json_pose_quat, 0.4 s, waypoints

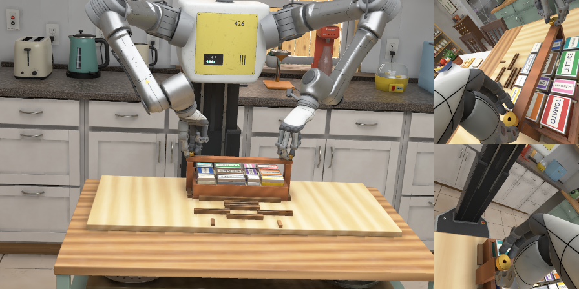R 537 -176 140, 1 1 -100, -79 62 0, 28, tips 15 28 134, 26 72 136, 7 73 135, -10 44 71. L 572 116 141, -1 -1 -100, -70 71 0, 29, tips 15 -28 134, 26 -73 135, 7 -73 135, -11 -44 71. Base. Camera 2474 -484 715, -94 19 -27, 18 98 5
{"right": {"position": [0.537, -0.176, 0.140], "rotation": [0.008, -0.436, 0.900, 0.003], "gripper": 0.028, "thumb": [0.015, 0.028, 0.134], "index": [0.026, 0.072, 0.136], "middle": [0.007, 0.073, 0.135], "ring": [-0.010, 0.044, 0.071]}, "left": {"position": [0.572, 0.116, 0.141], "rotation": [0.004, 0.380, -0.925, 0.002], "gripper": 0.029, "thumb": [0.015, -0.028, 0.134], "index": [0.026, -0.073, 0.135], "middle": [0.007, -0.073, 0.135], "ring": [-0.011, -0.044, 0.071]}, "base": [0.000, 0.000, 0.000]}

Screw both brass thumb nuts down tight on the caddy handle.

{"right": {"position": [0.536, -0.175, 0.140], "rotation": [-0.001, -0.791, 0.612, 0.000], "gripper": 0.019, "thumb": [0.016, 0.032, 0.134], "index": [0.026, 0.066, 0.136], "middle": [0.007, 0.067, 0.135]}, "left": {"position": [0.570, 0.119, 0.140], "rotation": [-0.001, 0.752, -0.659, 0.001], "gripper": 0.025, "index": [0.026, -0.069, 0.135], "middle": [0.007, -0.069, 0.135]}, "base": [0.000, 0.000, 0.001]}
